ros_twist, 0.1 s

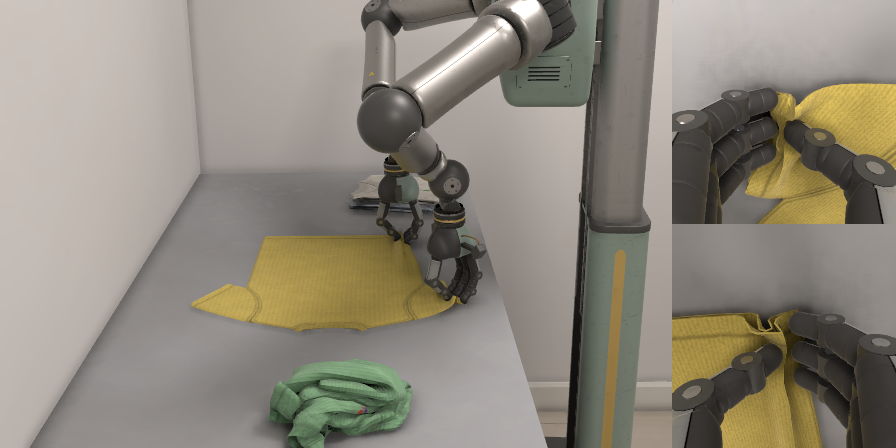R 326 -133 17, -5 0 -100, -100 -7 5, 6, tips 0 -10 142, 23 13 145, 0 13 146, -23 13 145. L 210 188 16, -3 -3 -100, 81 58 -4, 4, tips 0 9 141, 23 -14 145, 0 -13 146, -23 -12 145. Base. Camera 200 1886 763, 13 -93 -33, -99 -13 -3

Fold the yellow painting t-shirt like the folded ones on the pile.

right_twist: {linear: {x: 0.001, y: 0.001, z: 0.007}, angular: {x: 0.00, y: 0.00, z: 0.00}}
right_gripper: {position: 0.020}
right_thumb: {thumb_x: 0.000, thumb_y: -0.017, thumb_z: -0.005}
right_index: {index_x: 0.000, index_y: 0.011, index_z: -0.002}
right_middle: {middle_x: 0.000, middle_y: 0.013, middle_z: -0.005}
right_ring: {ring_x: 0.000, ring_y: 0.000, ring_z: 0.000}
left_twist: {linear: {x: 0.000, y: 0.000, z: 0.000}, angular: {x: 0.00, y: 0.00, z: 0.00}}
left_gripper: {position: 0.019}
left_thumb: {thumb_x: 0.000, thumb_y: 0.011, thumb_z: 0.012}
left_index: {index_x: 0.000, index_y: 0.000, index_z: 0.000}
left_middle: {middle_x: 0.000, middle_y: 0.000, middle_z: 0.000}
left_ring: {ring_x: 0.000, ring_y: -0.004, ring_z: 0.012}
cmd_vel: {linear: {x: 0.000, y: 0.000}, angular: {z: 0.00}}
